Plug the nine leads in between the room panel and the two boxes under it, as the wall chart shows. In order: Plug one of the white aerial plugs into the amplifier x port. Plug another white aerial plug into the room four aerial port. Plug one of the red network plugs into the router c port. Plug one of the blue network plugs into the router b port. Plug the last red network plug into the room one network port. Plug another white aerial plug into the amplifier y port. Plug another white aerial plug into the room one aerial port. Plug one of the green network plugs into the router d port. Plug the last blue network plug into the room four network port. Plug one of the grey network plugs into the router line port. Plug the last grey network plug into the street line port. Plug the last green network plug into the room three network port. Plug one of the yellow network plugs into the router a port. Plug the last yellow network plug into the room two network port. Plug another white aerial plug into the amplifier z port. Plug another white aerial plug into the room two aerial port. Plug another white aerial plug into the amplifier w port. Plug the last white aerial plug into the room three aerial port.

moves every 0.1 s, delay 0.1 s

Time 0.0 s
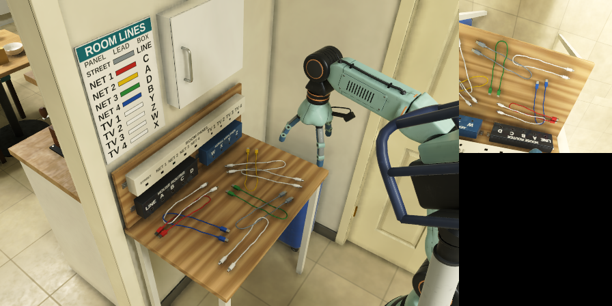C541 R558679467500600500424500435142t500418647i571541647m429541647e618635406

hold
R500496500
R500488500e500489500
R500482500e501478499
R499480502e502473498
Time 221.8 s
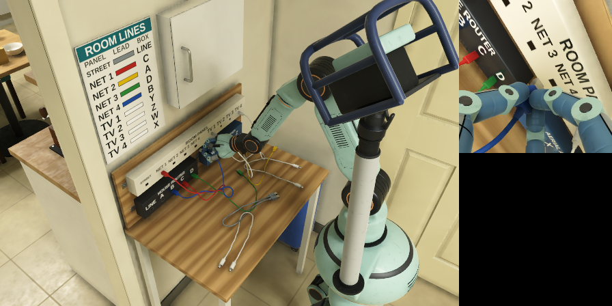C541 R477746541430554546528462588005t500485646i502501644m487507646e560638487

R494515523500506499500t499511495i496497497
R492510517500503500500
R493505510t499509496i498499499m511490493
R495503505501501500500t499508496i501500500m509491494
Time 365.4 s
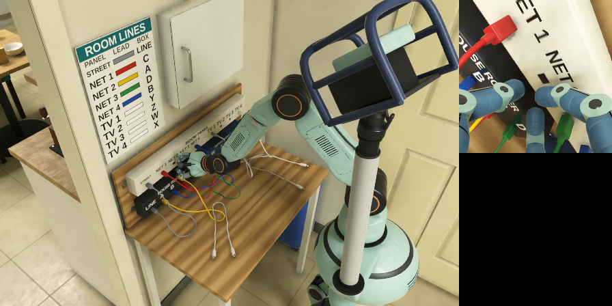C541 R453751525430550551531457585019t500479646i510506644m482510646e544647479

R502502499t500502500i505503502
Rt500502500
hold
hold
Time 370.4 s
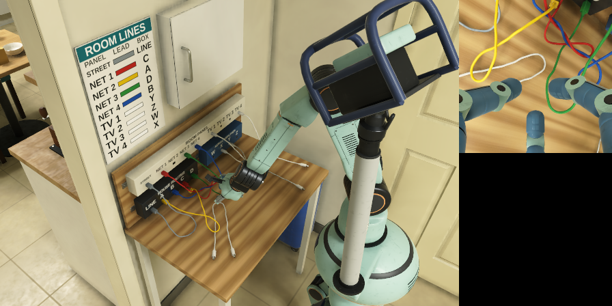C541 R494756491469582549565481573030t500477646i519511646m480511646e562632463

R477510506492515502500
R477510508492515502500
R476512509493516503500
R477514511493515503500
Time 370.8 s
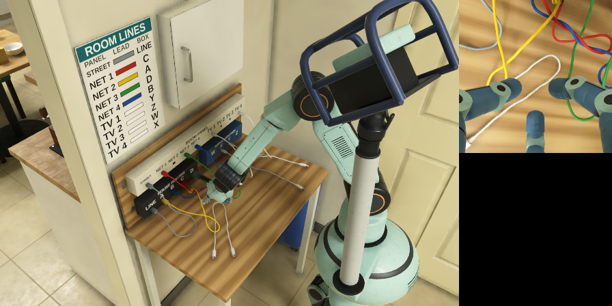C541 R485761492479587545581490558030t500477646i519511646m480511646e552638465

R481517512494512503500
R485519511496510503500
R490517509498507502500
R495513506499503501500
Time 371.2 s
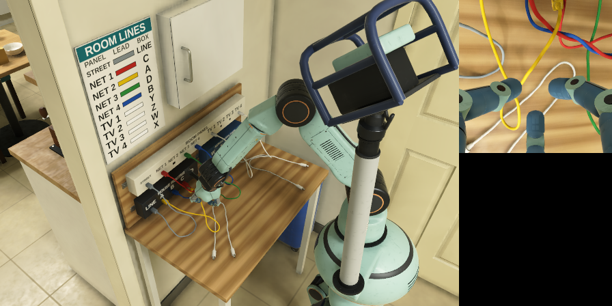C541 R476769497484590541592498540030t500477646i519511646m480511646e541647468

R498507503
R500502501
hold
hold
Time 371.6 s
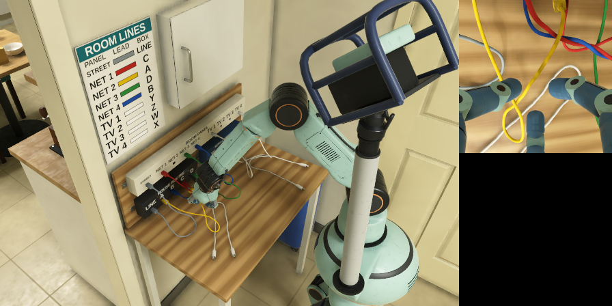C541 R475772499484590541592499539030t500477646i519511646m480511646e540648469

R497507506500500501500
R495515511
R495516511
R497514508
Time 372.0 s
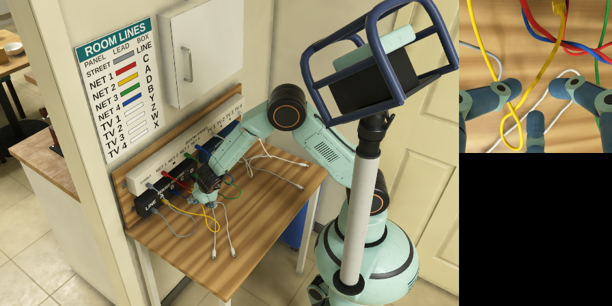C541 R474776502484590540592500538030t500477646i519511646m480511646e537651471

R498511505
R499507503
R500504501
hold
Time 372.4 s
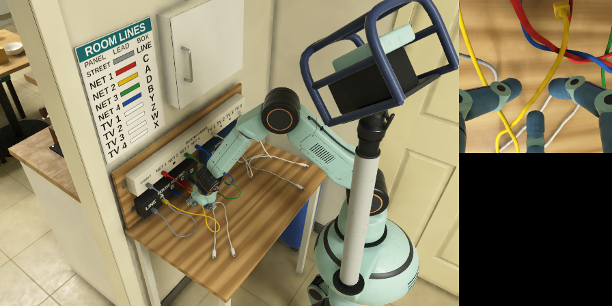C541 R473780504483590540592500539030t500477646i519511646m480511646e535654472

R500500500
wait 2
Rt500503500i497499500m503498500
Rt500505500i496498500m504498500
Rm504498500
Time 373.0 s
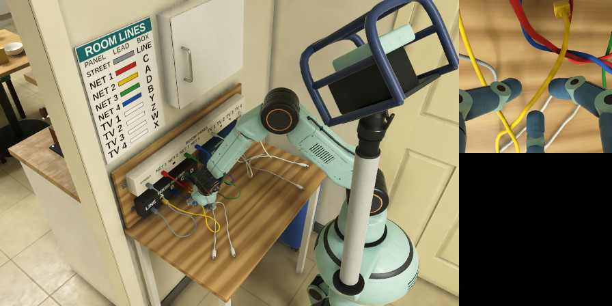C541 R473780504483590540592500539027t500478646i518511646m481511647e535654472

Rt500505500i496497500m504498500
Rt500505500i496497500m504498500
Ri496498500m504497500
Rt500505500i496498500m504497500
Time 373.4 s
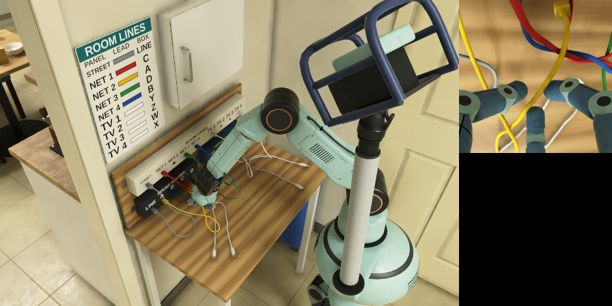C541 R473780504483590540592500539016t500485646i514508647m486508647e535654472

Rt500505500i496498500m504497500
Ri496497500m505498500
Rt500505500i495497500m505498500
Rt500505500i495497500m505497500
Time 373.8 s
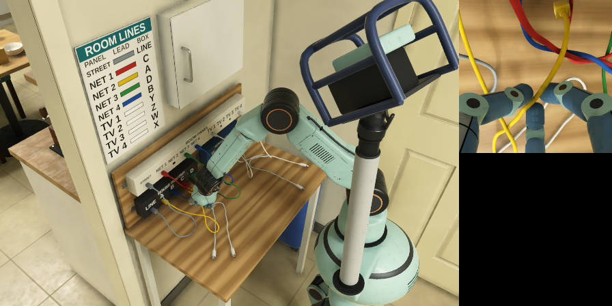C541 R473780504483590540592500539008t500489647i510506647m489506647e535654472

Rt500506500i494497499m506496499
Rt500507499i493496499m507495498
Rt500502499i495497499m508495498
Rt500507496i491495495m509494495
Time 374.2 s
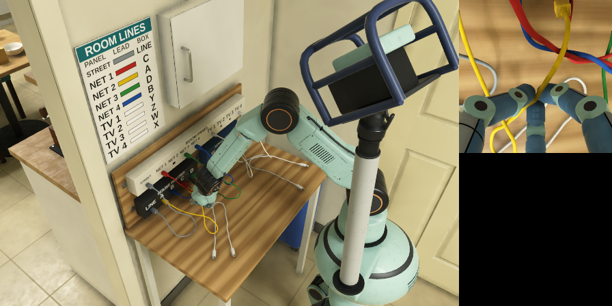C541 R473780504483590540592500539004t500492649i508505649m491506649e535654472

Rt500512494i486491491m515491491
Rt500517492i482489488m519489488
Rm518489488
Rt500514493
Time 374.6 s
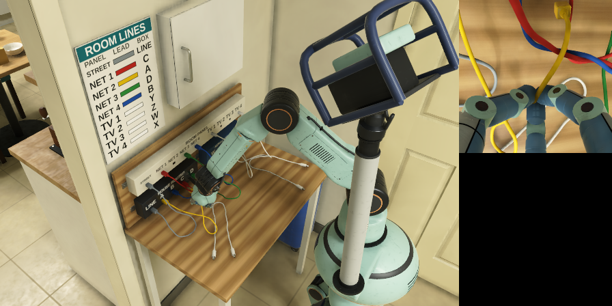C541 R473780504483590540592500539000t500494647i506504648m494504648e535654472

hold
hold
hold
hold
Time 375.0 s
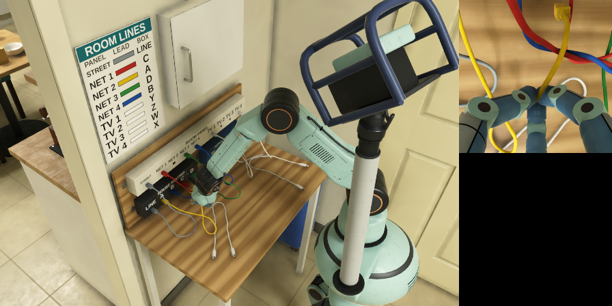C541 R473780504483590540592500539000t500494647i506505648m495504648e535654472

hold
hold
hold
hold
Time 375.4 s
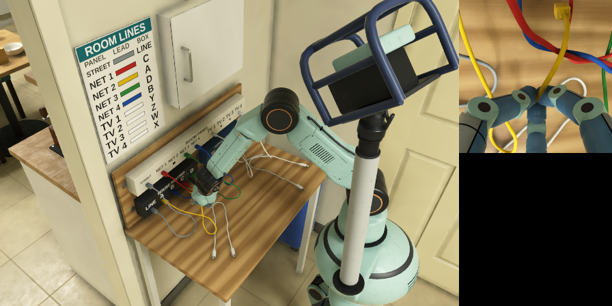C541 R473780504483590540592500539000t500494647i506505648m495504648e535654472

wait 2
R500496498
R501491496
R502486494501500501500
R503482493
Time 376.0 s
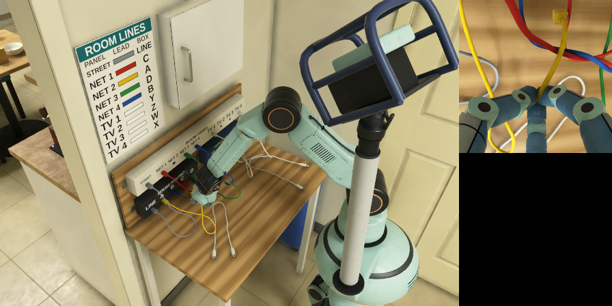C541 R473778503483590541592500539000t500494647i506505648m495504648e536652471

R505478492502500501500
R508476491
R511473491502503501500
R515473492502506501500
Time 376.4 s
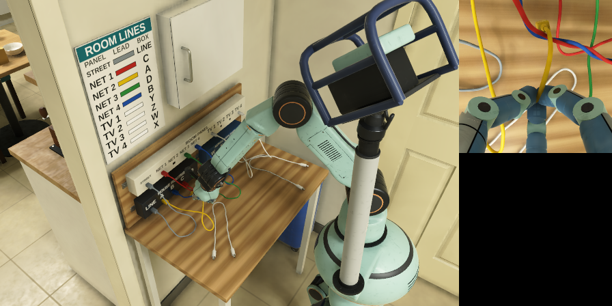C541 R476767499482588543592500538000t500494647i506505648m495504648e542646469

R517475493502509500500
R519478493502512500500
R518486495501513499500
R516494497500513499500
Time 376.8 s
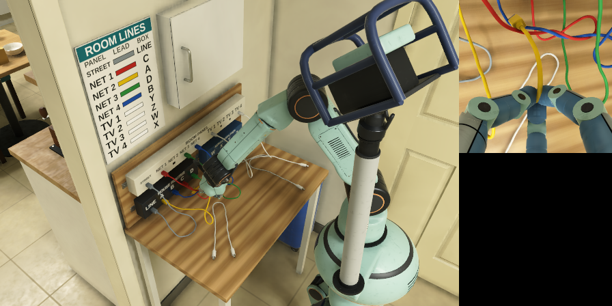C541 R485757496489587548598500522000t500495647i506505648m494505648e551638465

R516500499500514500500
R517504501500516500500
R517506503499517499500
R517507505499517499500
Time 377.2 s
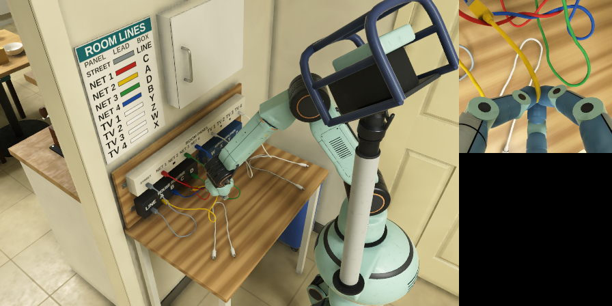C541 R491757496498587549600501502000t500495647i506505648m495505648e551638465

R516508505499518499500
R515509505499518499500
R513510504499517500500
R512511504499516501500
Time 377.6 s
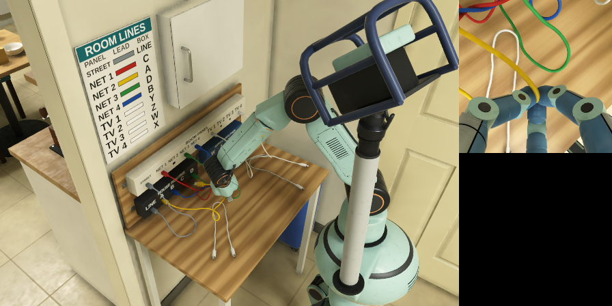C541 R499762498513588546596500473000t500495647i506504648m495505648e548641467

R510516503498517501500
R508521502497517501500
R507527502497516501500
R506530501496514502500
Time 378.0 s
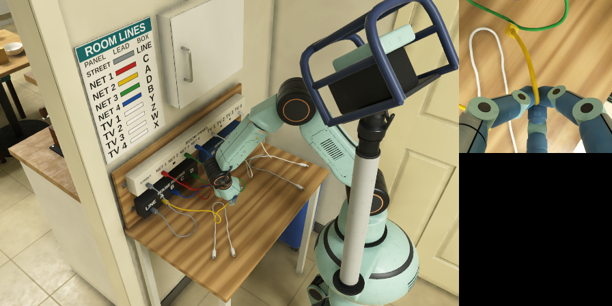C541 R503769499522589539588500452000t500494647i505505648m495505648e545644469

R505530499496511502500
R504528497497507502500
R502525493497503503500
R500525490497502503500
